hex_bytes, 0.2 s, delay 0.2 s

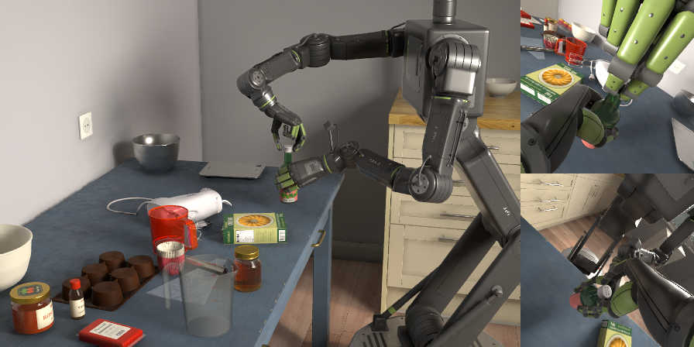R 78 550 2058, 1 100 0, 100 -1 -5, 28, tips 15 24 124, 24 66 126, 6 66 125, -10 43 56, -22 42 51. L 66 647 2072, -55 50 67, 77 0 64, 32, tips 16 -19 124, 20 -64 125, 4 -69 125, -13 -73 121, -28 -69 109. Camera 753, 0 29 96, 100 1 0

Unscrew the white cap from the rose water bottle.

8008008008008008006AD7FF80C8038027F980D8007ED80080E7E38038007FE821800800800800800800D07800800800800800800800800800800800800800800800
